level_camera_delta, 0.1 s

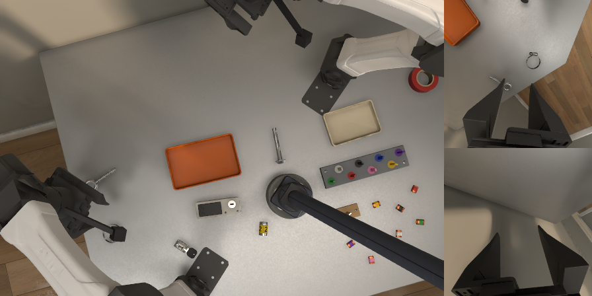R 37 808 325, -49 85 19, -47 -8 -88, 75. L -253 873 -74, 9 99 -5, -53 0 -85, 50. Camera 989, 0 100 7, 100 0 0

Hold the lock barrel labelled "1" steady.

L549509487496499494494
